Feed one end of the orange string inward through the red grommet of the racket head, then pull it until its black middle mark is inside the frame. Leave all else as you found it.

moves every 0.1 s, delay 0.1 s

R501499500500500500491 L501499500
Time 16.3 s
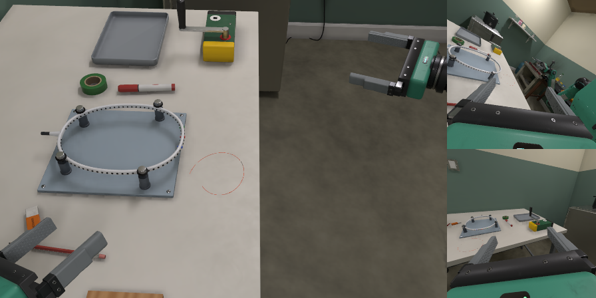C545 R566625436412507548545478586106e657690366 L450624336557507582575456451110e469660223

R492501500498500497500
R479502500496499491486
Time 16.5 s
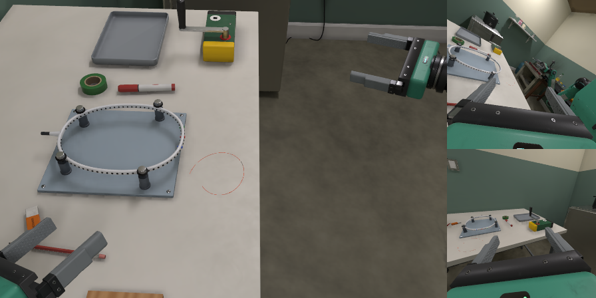C545 R563626436413511547544479587091e656690368 L450624336557507582575456451110e469660223

R472502498495499488500
R472501495494500488500
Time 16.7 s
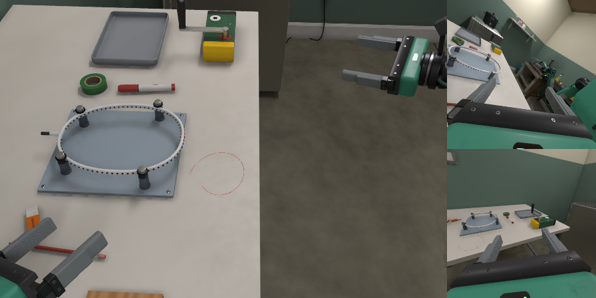C545 R558626436413518546542478588087e652689376 L450624336557507582575456451110e469660223

R474500492494500488500 L501499499
R474499491495499488485
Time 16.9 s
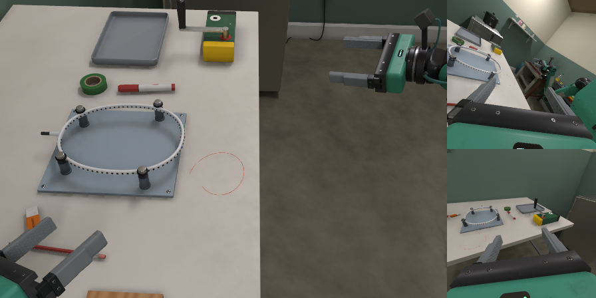C545 R552626435415528546541479589087e646686385 L450624336557507582575456451110e469660223

R476499488495499489500
R478499483494499489500
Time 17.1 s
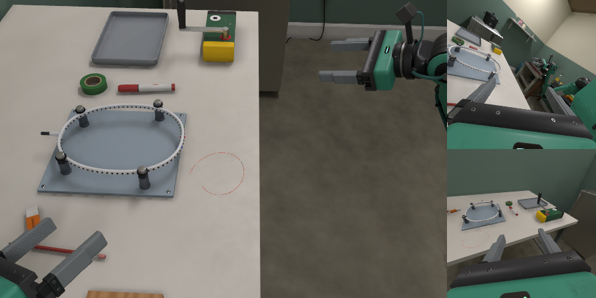C545 R547626433418536544538479590072e641683393 L450624336557507582575456451110e469660223

R480499480494499489500
R481499479495499489486
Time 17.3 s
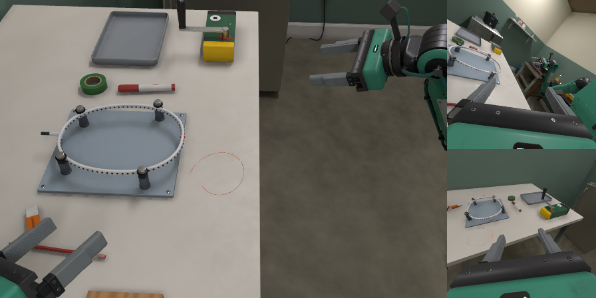C545 R541626427422547541536480591062e634680399 L450624336557507582575456451110e469660223

R483500478495498490500
R487501476495498490500e480481525
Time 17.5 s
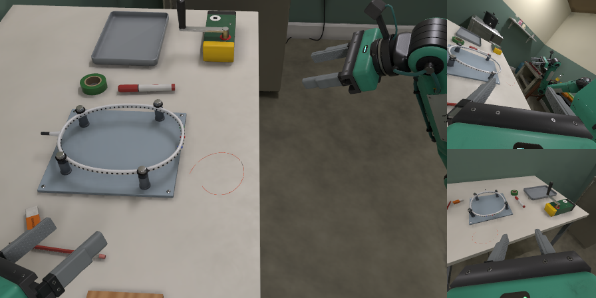C545 R537627422425554538533481592058e628677404 L450624336557507582575456451110e469660223

R489503475494499490500e487476528
R491503475495499490485e487475526
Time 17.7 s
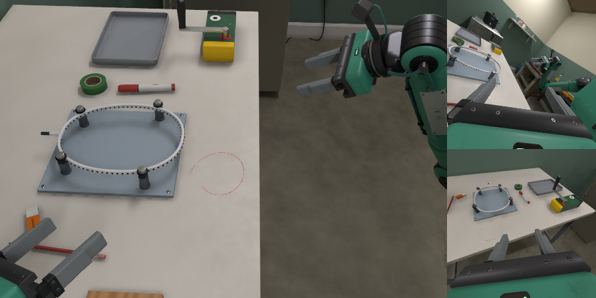C545 R536627418428559537532481593058e625672410 L450624336557507582575456451110e469660223

R484505474494498489500e479471527
R473508474492498486486e469463531
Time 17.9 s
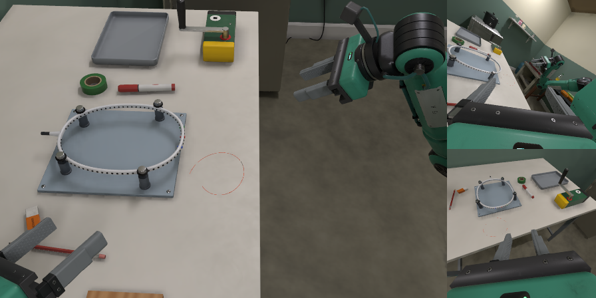C545 R531629412434568532529483594033e621666416 L450624336557507582575456451110e469660223

R467511475491498484500e464459529
R466513475491497484493e464459524
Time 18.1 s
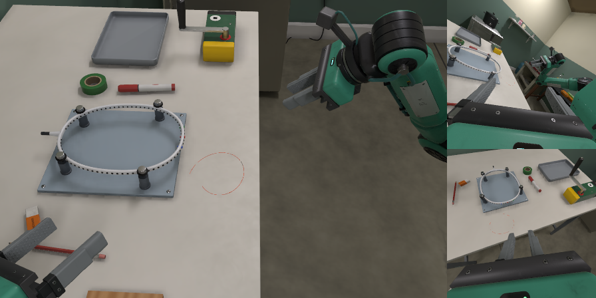C545 R523632406443578527525486596022e613657422 L450624336557507582575456451110e469660223

R467515475492497485500e466462518
R468516476493498487500e470466514
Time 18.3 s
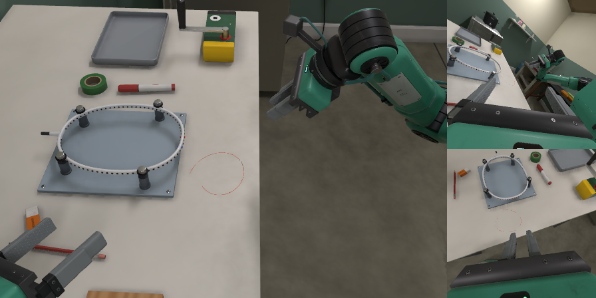C545 R516635401452585522522488597022e606649426 L450624336557507582575456451110e469660223

R469518477493498489500e473470509
R470520478494497491500e474475505
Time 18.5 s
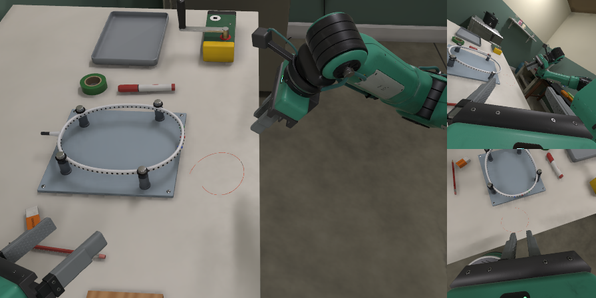C545 R511639398457589518521490597022e599642428 L450624336557507582575456451110e469659223

R471522479495497493500e476479502
R472523480496497494500e477481500
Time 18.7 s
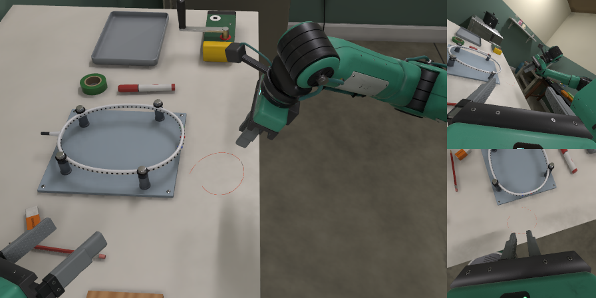C545 R504643393463592515518492598022e594637429 L450624336557507582575456451110e469660223

R475523481497498496500e479488497
R478522483498498498500
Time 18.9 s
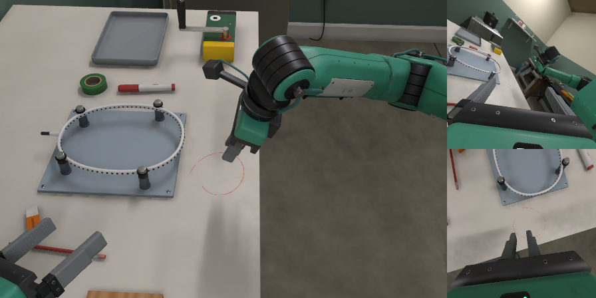C545 R499648389466593513517493598022e589634428 L450624336557507582575456451110e469660223

R483518487498498499500
R488513491
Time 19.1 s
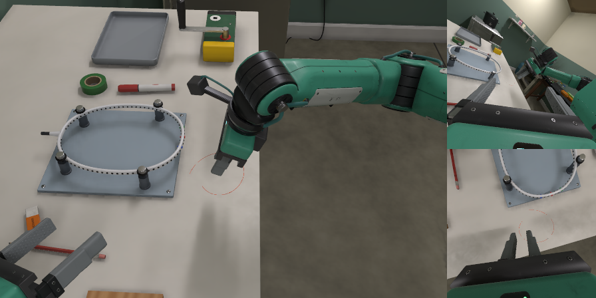C545 R494653386468594511515494599022e586635426 L450624336557507582575456451110e469660223

R494508494500499500500
hold
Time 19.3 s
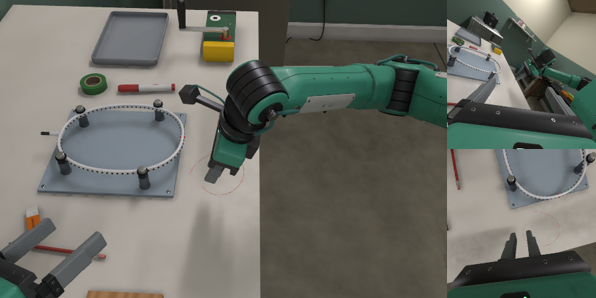C545 R493655385468594511515493599022e585636425 L450624336557507582575456451110e469660223

hold
R501499500
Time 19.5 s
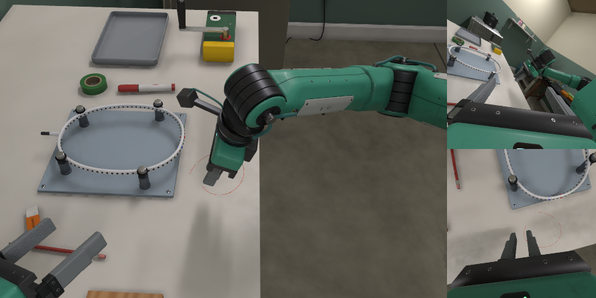C545 R493655385468594511514494599022e584636425 L450624336557507582575456451110e469660223

hold
R501499500
R502498500
hold
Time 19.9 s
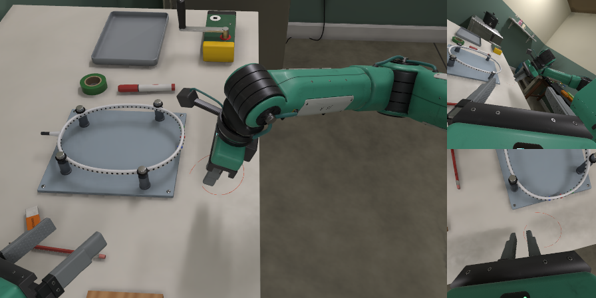C545 R493655385468594511514494599022e585636425 L450624336557507582575456451110e469660223

hold
R502501500499500499500
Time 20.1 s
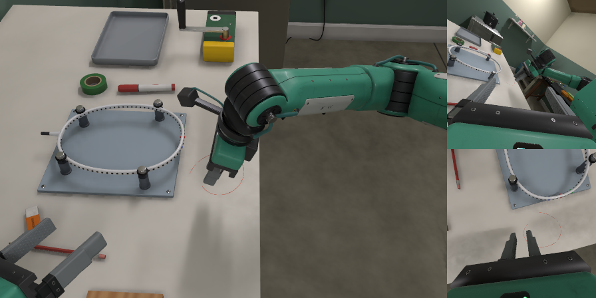C545 R493655385468594511514494599022e585636425 L450624336557507582575456451110e469660223

R504509501497500494500
R506518502496500489500
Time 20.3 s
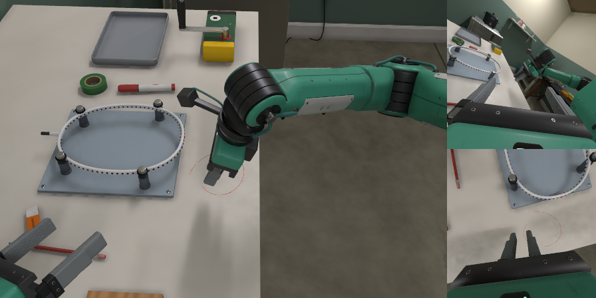C545 R494656385471595509514495599022e584636425 L450624336557507582575456451110e469660223

R506522502495500486500e493496498
R506521502495500485500e491489500
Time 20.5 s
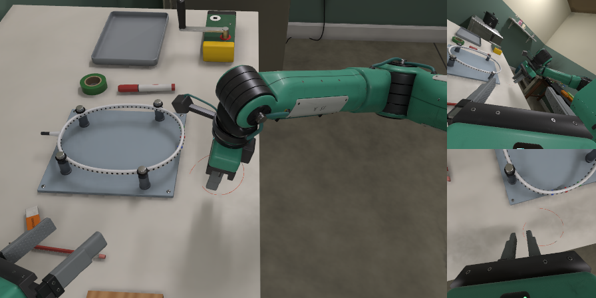C545 R495663385484599505513498599022e583636424 L450624336557507582575456451110e469660223

R505519502495500486500e490485501
R503517501495500487500e489486500
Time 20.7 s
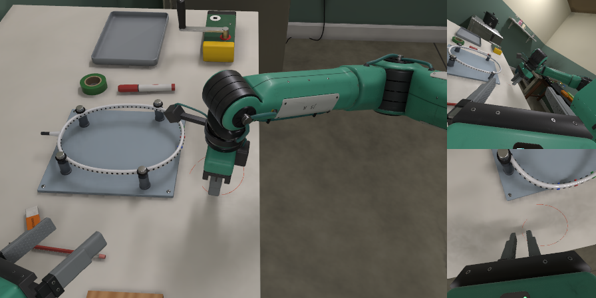C545 R496667386495600501513499599022e581633425 L450624336557507582575456451110e469660223

R502514501497500492500e493493499
R501510500
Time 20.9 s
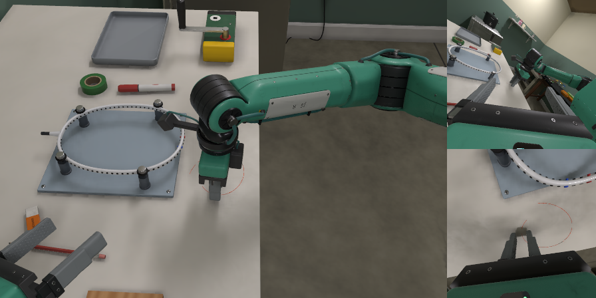C545 R495670386500600499513501599022e579631425 L450624336557507582575456451110e469660223

R502506500
hold
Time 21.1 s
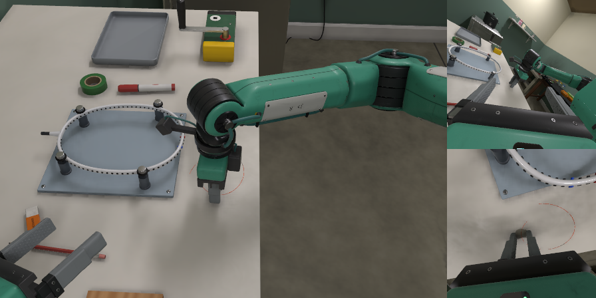C545 R495670386499600500513500599022e579631425 L450624336557507582575456451110e469660223

hold
hold
R502502500500501500478
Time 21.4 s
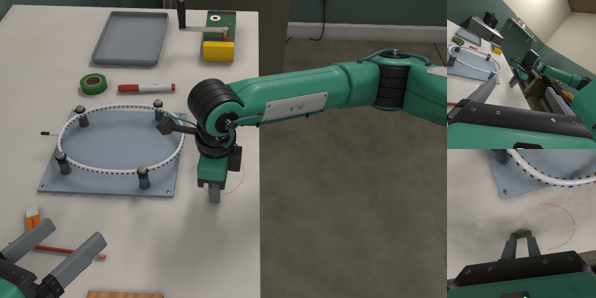C545 R495670386499600500513500599022e579631425 L450624336557507582575456451110e469660223

hold
R501502500500500500500
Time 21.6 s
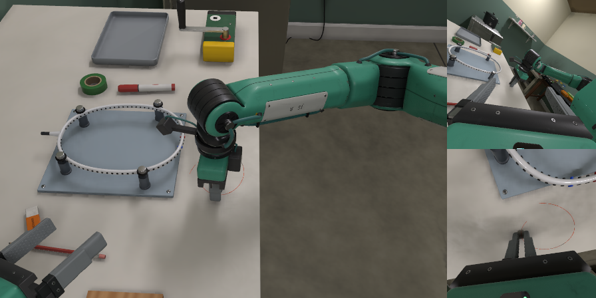C545 R496670386499600500514500599000e579631425 L450624336557507582575456451110e469660223

hold
R501501500
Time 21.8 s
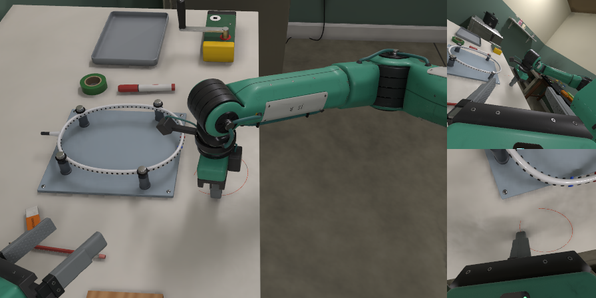C545 R496670386500600500513500599000e579631424 L450624336557507582575456451110e469660223

R501495502500498499500
R501487505500496499500e497485504
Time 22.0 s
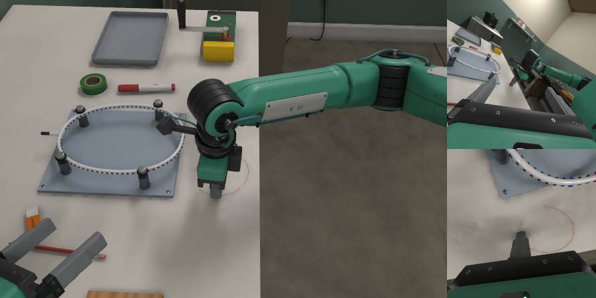C545 R496670386501600500512500599000e579631424 L450624336557507582575456451110e469660223

R502482513500494500500e502475510
R504481521500492501500e507478511
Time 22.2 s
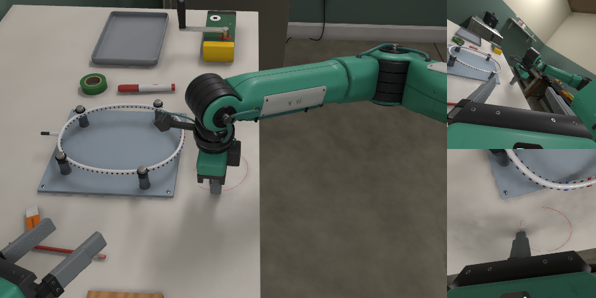C545 R496666390501600500506500600000e579625427 L450624336557507582575456451110e469660223

R504483527500489500500
R502486529499486500500
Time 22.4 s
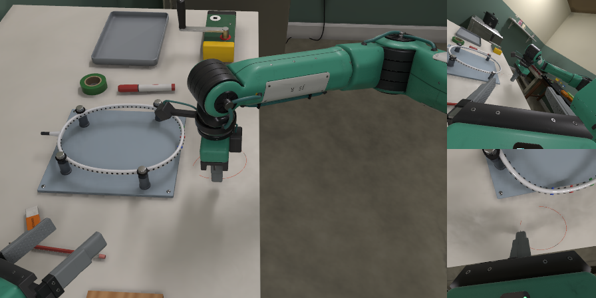C545 R496663394501600500500500600000e581622429 L450624336557507582575456451110e469660223

R500489528499485500500
R500491526500485500500
